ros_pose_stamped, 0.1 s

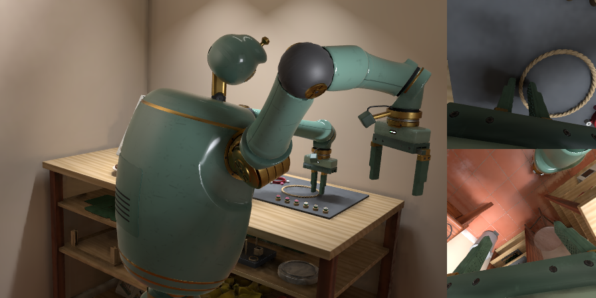R 324 -422 278, 0 0 -100, 0 100 0, 110. L 651 222 34, -1 0 -100, -36 93 0, 22. Base. Camera -490 -1164 565, 46 86 -22, 88 -47 5
right_pose: {position: {x: 0.3244, y: -0.4222, z: 0.2776}, orientation: {x: -0.001, y: -1.000, z: -0.001, w: 0.001}}
right_gripper: {position: 0.1100}
left_pose: {position: {x: 0.6509, y: 0.2219, z: 0.0336}, orientation: {x: 0.183, y: -0.983, z: 0.000, w: 0.005}}
left_gripper: {position: 0.0222}
base: {forward: 0.0000, left: 0.0000, turn_left: 0.000}

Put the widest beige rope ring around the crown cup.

right_pose: {position: {x: 0.3240, y: -0.4222, z: 0.2779}, orientation: {x: -0.001, y: -1.000, z: -0.001, w: 0.000}}
left_pose: {position: {x: 0.6504, y: 0.2221, z: 0.0220}, orientation: {x: 0.183, y: -0.983, z: 0.000, w: 0.004}}
base: {forward: 0.0000, left: 0.0001, turn_left: 0.000}
